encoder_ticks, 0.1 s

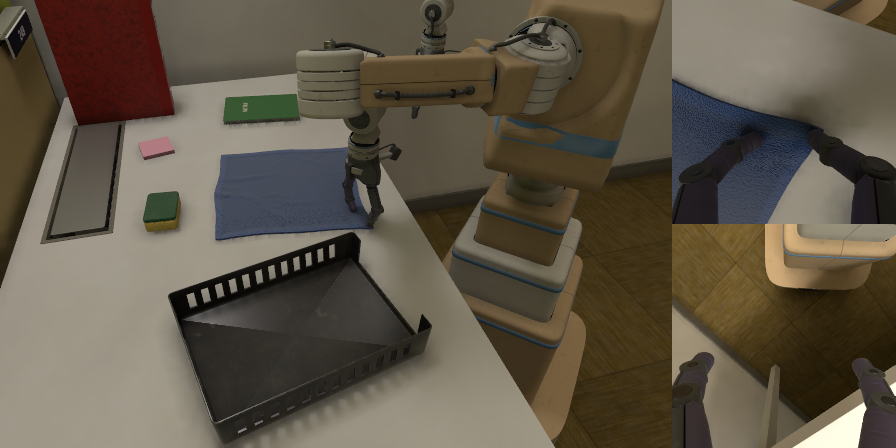R joints 99 20 -96 114 -84 3 94, 336 -154 74, 0 0 -100, 0 100 0, 126, tips 0 -74 146, 0 74 147. L joints 99 46 -113 129 -73 -8 144, 293 288 18, -1 0 -100, -89 45 0, 41, tips 0 30 146, 0 -28 146. Torso joints 401. Camera -76 1031 672, 39 -67 -64, -86 -50 0
3177,2274,954,3349,1093,2088,3121,126,0,-74,146,0,74,147,3176,2575,764,3520,1218,1956,3685,41,0,30,146,0,-28,146,401

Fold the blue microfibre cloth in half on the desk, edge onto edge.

3178,2274,955,3350,1092,2089,3122,126,0,-74,146,0,74,147,3195,2565,736,3512,1241,1959,3683,32,0,23,145,0,-20,145,399
